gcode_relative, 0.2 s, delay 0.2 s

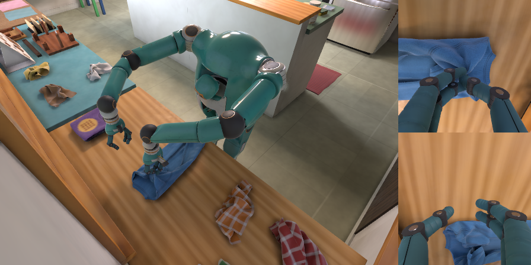R 564 -157 892, 3 6 -100, -99 -13 -4, 36, tips 0 -27 146, 12 26 147, -12 26 147. L 540 70 880, 8 -1 -100, 99 8 8, 0, tips 0 -1 141, 12 -5 146, -12 1 143. Base. Camera 789 613 1761, -46 -48 -74, -72 69 0

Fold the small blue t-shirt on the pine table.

T1 G91 G1 X0.0 Y0.0 Z0.0 A0.0 B0.0 C0.0 S35.4
T2 G91 G1 X1.4 Y-15.8 Z-7.6 A0.8 B-0.1 C1.0 S0.0
